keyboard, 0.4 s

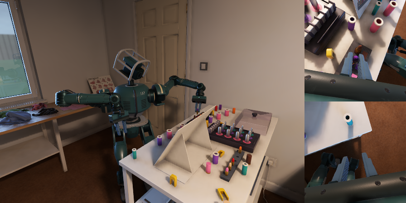R -197 472 913, 14 98 -16, -74 0 -67, 33. L 350 481 1267, -26 78 -58, -91 0 41, 14. Base. Camera 603, -1 30 96, 100 3 0

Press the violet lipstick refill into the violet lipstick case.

L> a1 f20 s1 x6
